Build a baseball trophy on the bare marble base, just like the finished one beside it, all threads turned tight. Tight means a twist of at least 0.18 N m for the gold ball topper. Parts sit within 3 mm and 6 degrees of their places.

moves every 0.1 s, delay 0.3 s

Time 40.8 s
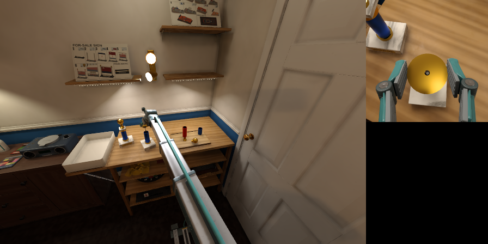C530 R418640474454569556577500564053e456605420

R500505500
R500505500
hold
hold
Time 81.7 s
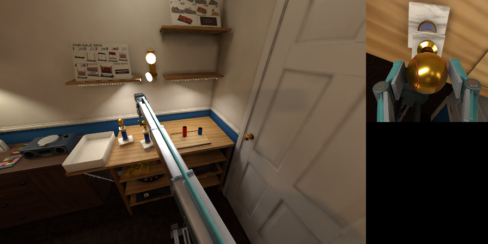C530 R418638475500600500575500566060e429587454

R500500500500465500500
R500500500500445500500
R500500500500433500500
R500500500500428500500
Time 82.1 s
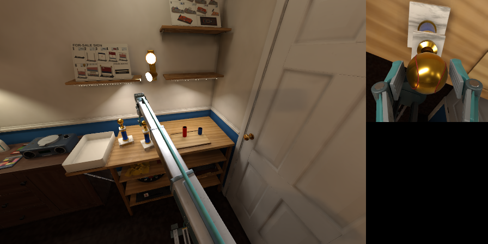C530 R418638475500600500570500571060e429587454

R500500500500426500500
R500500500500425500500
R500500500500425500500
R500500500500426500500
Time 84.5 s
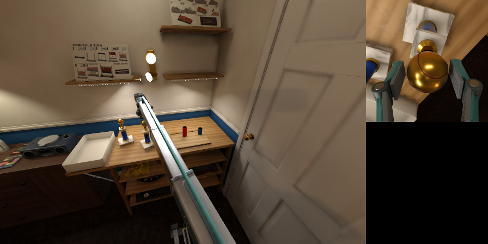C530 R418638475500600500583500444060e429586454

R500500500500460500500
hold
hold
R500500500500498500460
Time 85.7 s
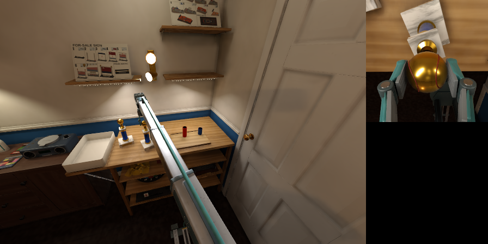C530 R418638475500600500596500527050e429586454

R500500500500568500500
R500500500500572500500
R500500500500574500500
R500500500500574500500
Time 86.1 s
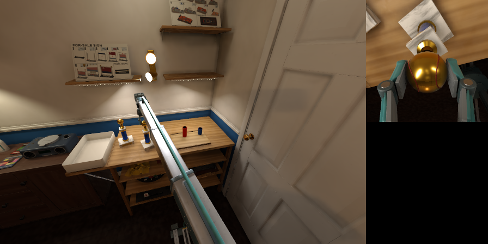C530 R418638475500600500599500489050e429586454

R499500500500575500500
R499500500500575500500
R499500500500575500500
R499500500500574500500
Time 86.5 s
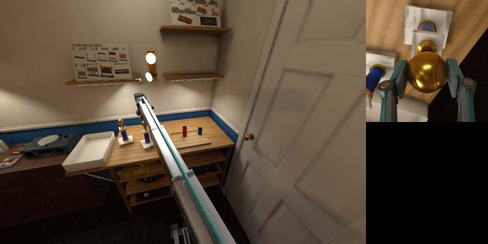C530 R418638475500600500559500419050e430586454

R499500501500574500500
R499500501500574500500
R499500501500575500500
R499500501500575500500
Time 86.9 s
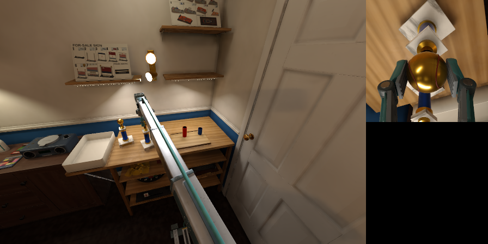C530 R418638475500600500480500402050e430586454

R499500501500575500500
R499500501500575500500
R500500501500575500500
R500500501500575500500
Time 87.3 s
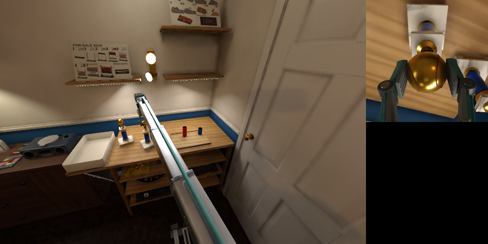C530 R418638475500600500414500449050e430586454

R500500501500574500500
R500500501500574499500
R500500501500574499500
R500500501500575499500
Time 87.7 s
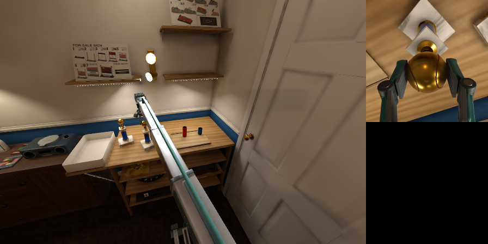C530 R418638475500600500404500530050e430586454

R500500501500575499500
R500500501500575499500
R500500501500575500500
R500500501500575500500
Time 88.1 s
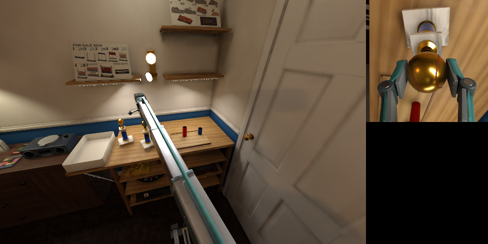C530 R418638475500600500457500590050e430586454

R501500501500575500500
R501500500500562500500
R500500500500540500500
hold
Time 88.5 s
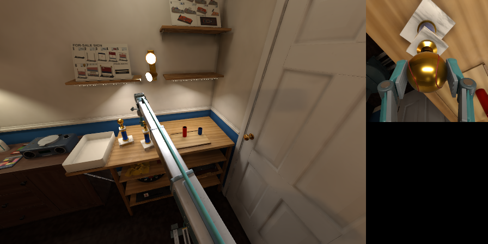C530 R418638475500600500539500592050e429586454

R500500500
hold
hold
R500500500500500500510
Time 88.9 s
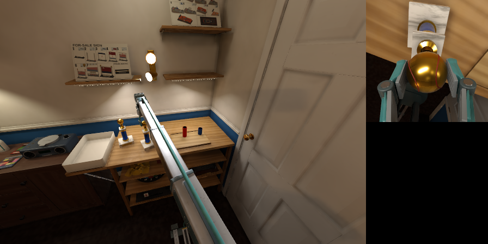C530 R418638475500600500575500566050e429586454

hold
hold
hold
R500500500500496500500
R500500500500477500500
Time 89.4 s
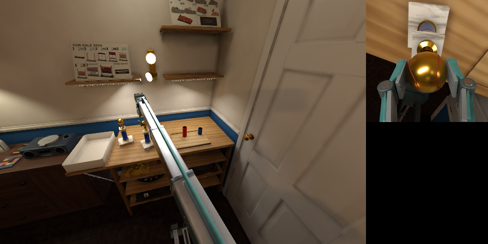C530 R418638475500600500575500566052e429586454

R500500500500455500500
R500500500500437500500
R500500500500429500500
R500500500500427500500
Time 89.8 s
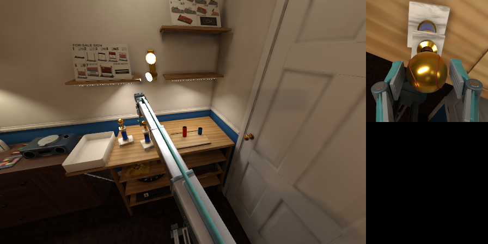C530 R418638475500600500571500571060e429586454

R500500500500426500500
R500500500500426500500
R500500500500425500500
R500500500500425500500
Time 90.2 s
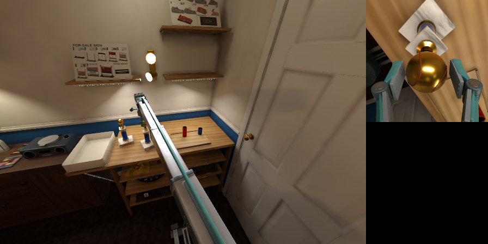C530 R418638475500600500506500600060e429586454

R500500500499425500500
R500500500499425500500
R500500500500426500500
R500500500500426500500
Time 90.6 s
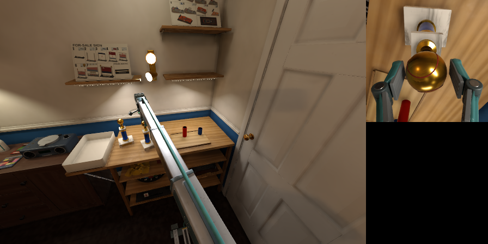C530 R418638475500600500430500571060e430586453

R500500500500426500500
R500500500500425500500
R500500500500425500500
R500500500500425500500
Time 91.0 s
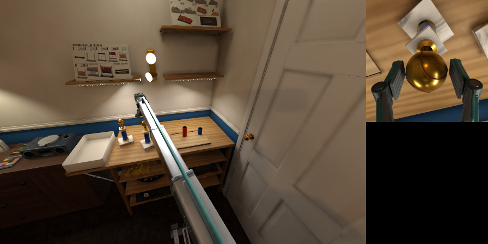C530 R418638475500600500400500496060e430586454

R500500500500425500500
R500500500500426500500
R500500500500426500500
R500500500500426500500
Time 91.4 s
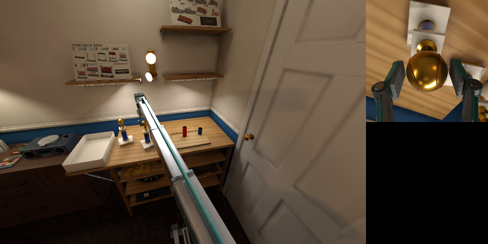C530 R418638475500600500436500423060e430586454

R500500500500425500500
R500500500500425500500
R500500500500425500500
R500500500500426500500
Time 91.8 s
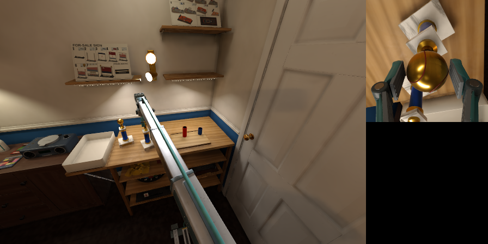C530 R418638475500600500514500401060e429586454

R500500500500426500500
R500500500500425500500
R500500500500429500500
R500500500500448500500
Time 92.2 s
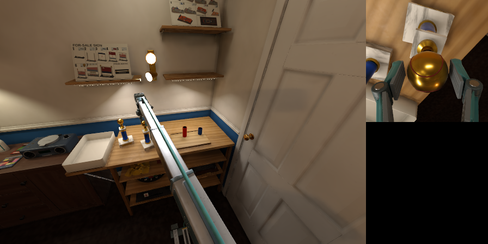C530 R418638475500600500583500444060e429586454

hold
hold
R500500500500497500460
R500500500500499500460
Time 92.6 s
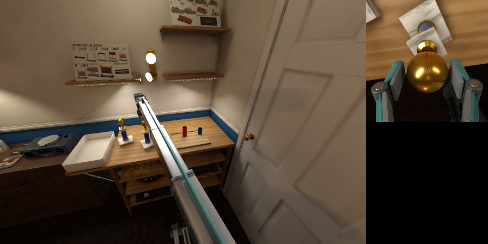C530 R418638475500600500598500517060e429586454

R500500500500500500460
R500500500500500500460
R500500500500500500460
R500500500500500500490
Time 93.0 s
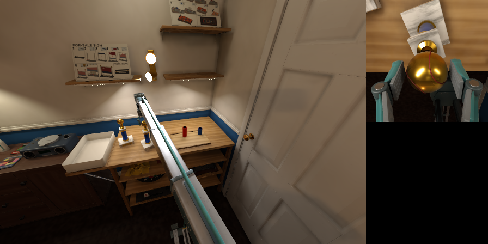C530 R418638475500600500596500527058e429586454

R500501500500504500490
R500501500500523500490
R500501500500546500500
R500501500500563500500
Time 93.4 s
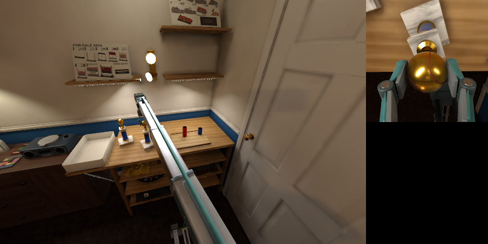C530 R418638475500600500596500527050e429586454

R500501500500571500500
R500501500500573500500
R500501500500574500500
R499501500500574500500
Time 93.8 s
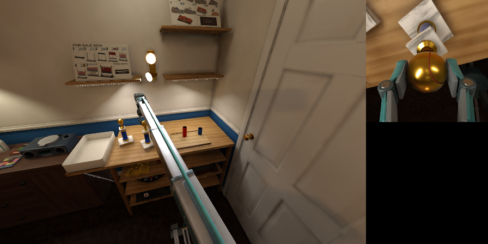C530 R418638475500600500599500489050e429586454

R499501500500575500500
R499501500500575500500
R499501500500575500500
R499501501500575500500
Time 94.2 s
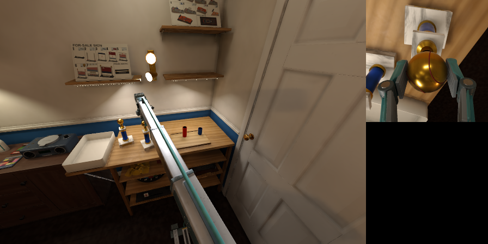C530 R418638475500600500559500420050e429586454

R499501501500574500500
R499501501500574500500
R499501501500574500500
R499501501500575500500
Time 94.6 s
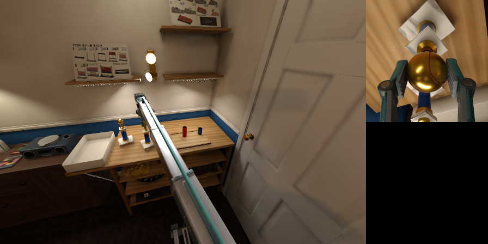C530 R418638475500600500480500402050e430586454

R499501501500575499500
R499501501500575499500
R500501501500575499500
R500501501500575499500
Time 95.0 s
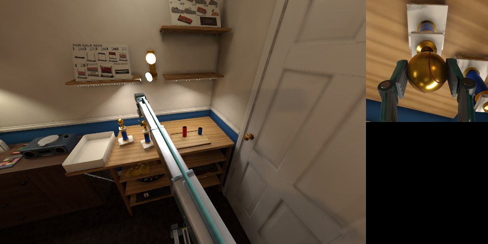C530 R418638475500600500414500449050e430587454

R500501501500575499500
R500501501500575499500
R500501501500574499500
R500501501500574499500
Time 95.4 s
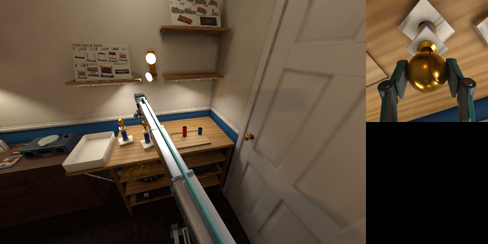C530 R418638475500600500404500529050e430587454

R500501501500574499500
R500501501500575500500
R500501501500575500500
R501501501500575500500
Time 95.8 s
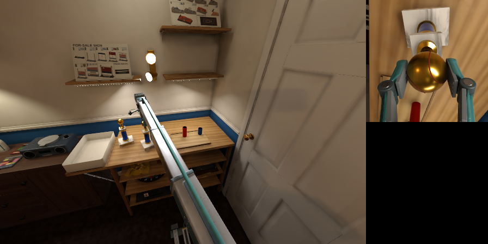C530 R418638475500600500457500590050e430587454

R501501500500571500500
R501501500500552500500
hold
hold
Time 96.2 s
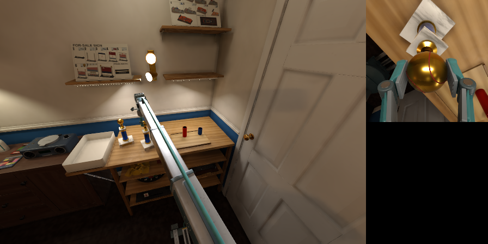C530 R418638475500600500538500592050e429587454

hold
hold
hold
R500500500500500500511
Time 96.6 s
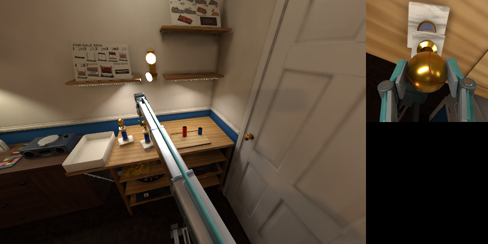C530 R418638475500600500575500567050e429587454

hold
hold
hold
R500500500
hold
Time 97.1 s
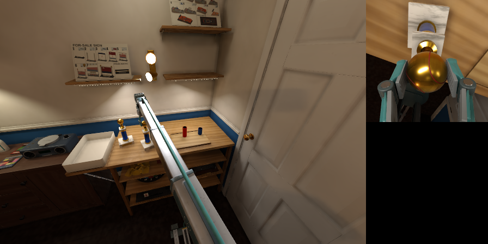C530 R418638475500600500575500566050e429586454

R500500500500487500500
R500500500500465500500
R500500500499445500500
R500500500499433500500
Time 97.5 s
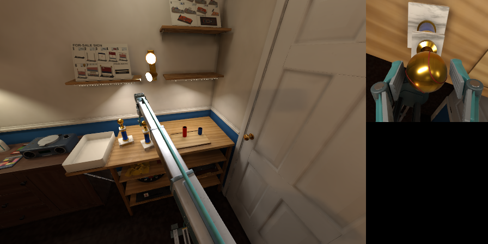C530 R418638475500600500575500566061e429587453

R500500500500428500500
R500500500500426500500
R500500500500425500500
R500500500500425500500
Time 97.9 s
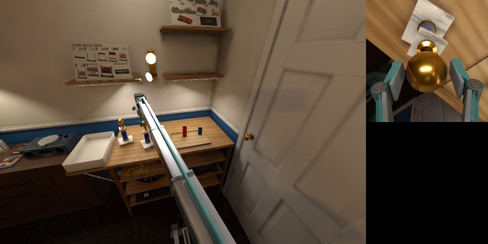C530 R418638475500600500536500593061e429587454

R500500500500425500500
R500500500500426500500
R500500500500426500500
R500500500500426500500
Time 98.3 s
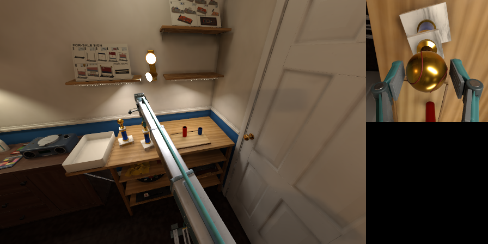C530 R418638475500600500455500589061e429587454

R500500500500425500500
R500500500500425500500
R500500500500425500500
R500500500500426500500
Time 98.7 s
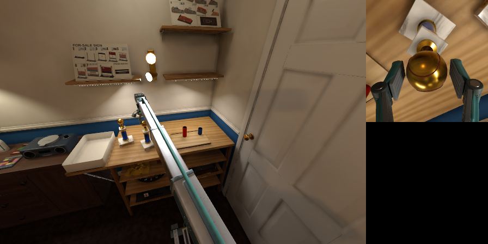C530 R418638475500600500404500527061e430587453

R500500500500426500500
R500500500500426499500
R500500500500425499500
R500500500500425500500
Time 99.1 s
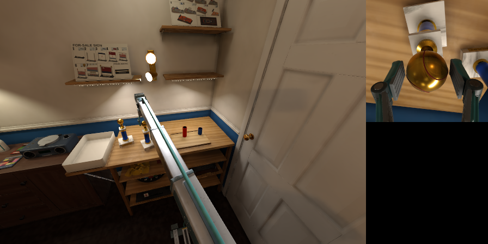C530 R418638475500600500415500447061e430587453

R500500500500425500500
R500500500500425500500
R500500500500426500500
R500500500500426500500
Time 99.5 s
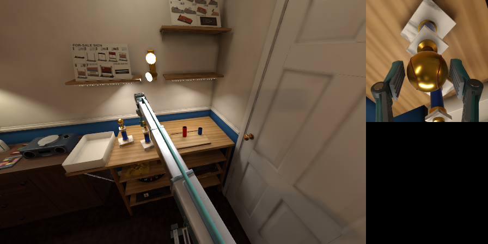C530 R418638475500600500483500402061e430587454

R500500500500426500500
R500500500500425500500
R500500500500425500500
R500501500500425500500
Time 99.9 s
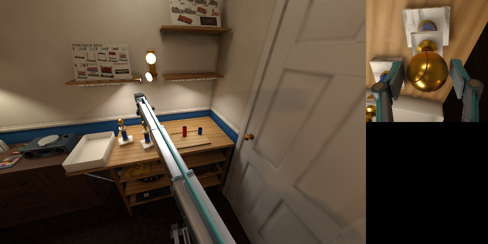C530 R418638475500600500561500421061e430586454

R500501500500438500500
R500500500500460500500
R500500500
hold
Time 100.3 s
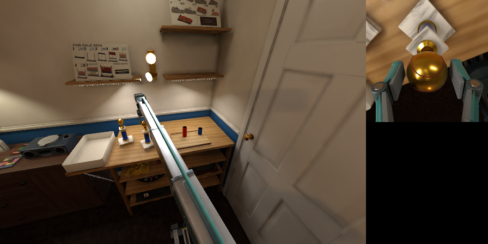C530 R418638475500600500600500492061e430587454

R500500500500498500460
R500500500500500500460
R500500500500500500460
R500500500500500500460
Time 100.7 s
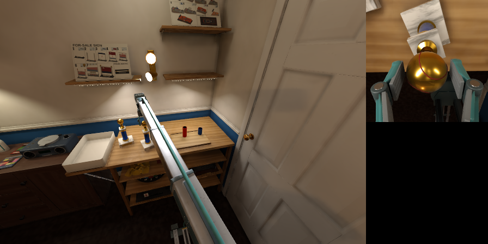C530 R418638475500600500596500527061e430587454

R500500500500500500490
R500500500500500500490
R500500500500513500490
R500500500500535500500
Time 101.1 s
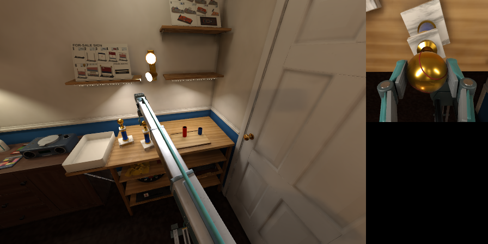C530 R418638475500600500596500527050e430587454

R500500500500556500500
R500500500500568500500
R500500500500572500500
R500500500500574500500
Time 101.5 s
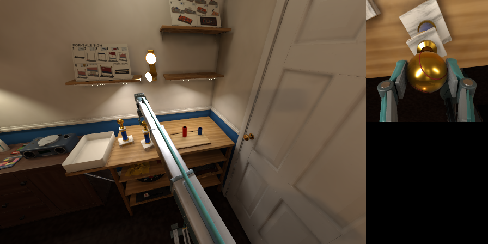C530 R418638475500600500600500507050e430587454

R500500500500574500500
R500500500500574500500
R499500500500574500500
R499500500500575500500
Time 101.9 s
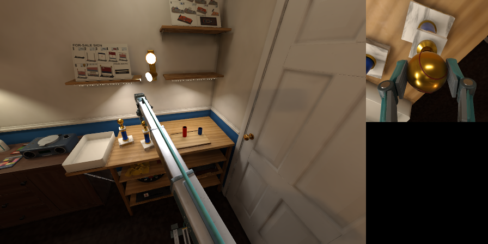C530 R418638475500600500575500433050e430587454

R499500500500575500500
R499500501500575500500
R499500501500575500500
R499500501500575500500
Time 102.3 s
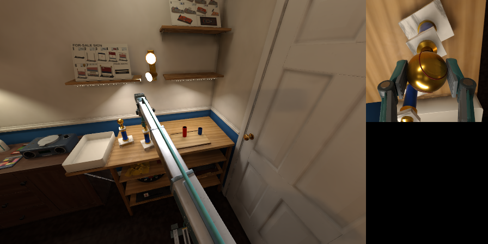C530 R418638475500600500501500400050e430587454

R499500501500575500500
R499500501500574500500
R500500501500574500500
R500500501500574500500
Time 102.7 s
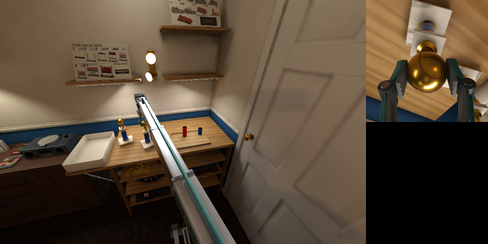C530 R418638475500600500426500432050e430587454

R500500501500575500500
R500500501500575500500
R500500501500575500500
R500500501500575500500
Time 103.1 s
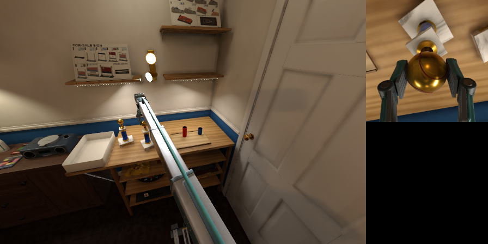C530 R418638475500600500400500509050e430587454

R500500501500575500500
R500500501500575500500
R500500501500575500500
R500500501500574500500
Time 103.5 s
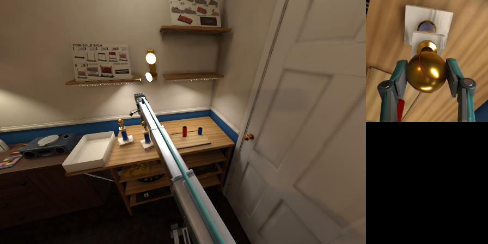C530 R418638475500600500440500580050e430587454

R500500501500574500500
R500500501500574500500
R500500500500562500500
R500500500500540500500
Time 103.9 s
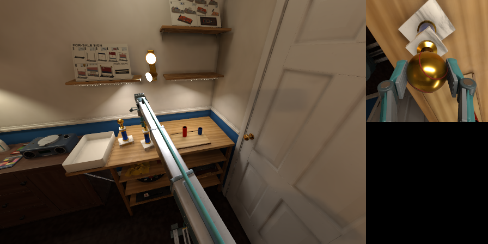C530 R418638475500600500519500598050e430587454

R500500500500520500500
hold
hold
hold
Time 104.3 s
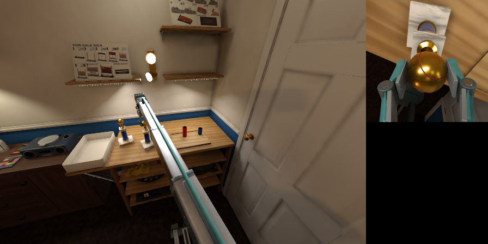C530 R418639475500600500573500569050e430587454

hold
R500500500500500500510
hold
hold
hold
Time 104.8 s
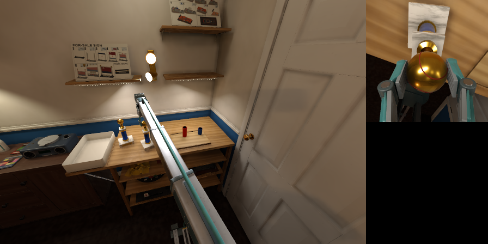C530 R418639475500600500575500566050e430587453

R500500500500496500500
R500500500500478500500
R500500500500457500500
R500500500500441500500
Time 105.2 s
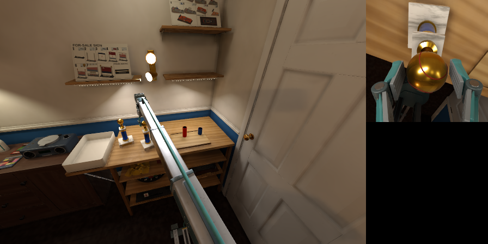C530 R418639475500600500575500566060e430587453

R500500500500434500500
R500500500500432500500
R500500500500431500500
R500500500500431500500
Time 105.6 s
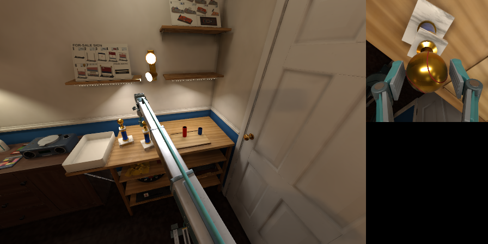C530 R418639475500600500538500592060e430587453

R500500500500430500500
R500500500500430500500
R500500500500430500500
R500500500500430500500
